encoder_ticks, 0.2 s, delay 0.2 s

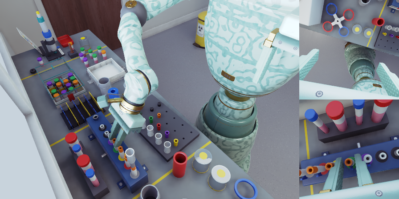R joints 87 13 -95 73 73 -82 99, 645 -53 113, 54 -4 -84, -8 -100 -1, 22. L joints 142 47 -110 99 164 -124 92, 445 258 410, 0 0 -100, 0 -100 0, 110. Torso joints 321. Base. Camera 768 296 657, -41 -55 -73, -77 64 -4
3039,2191,969,2882,2884,1121,3171,22,3667,2587,796,3172,3915,640,3093,110,321,0,0,2048

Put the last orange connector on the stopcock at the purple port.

3057,2215,972,2952,2906,1073,3219,22,3668,2587,796,3173,3915,640,3094,110,321,0,0,2048
